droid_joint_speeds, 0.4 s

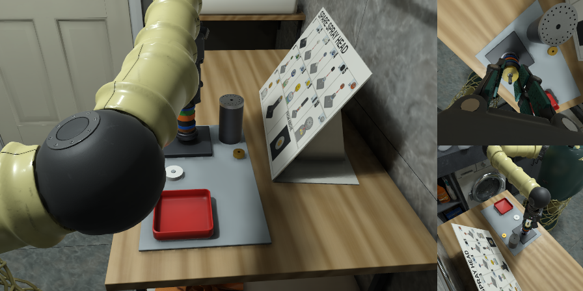R joints 108 5 94 88 -72 -95 -131, 641 243 141, 0 0 -100, 59 -81 0, 28. Torso joints 425. Camera 644 -502 540, 8 80 -59, 100 -9 2

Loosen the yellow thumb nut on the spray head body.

[0.00, 0.01, 0.00, 0.01, 0.00, 0.02, 0.01, 0.63, 0.000]
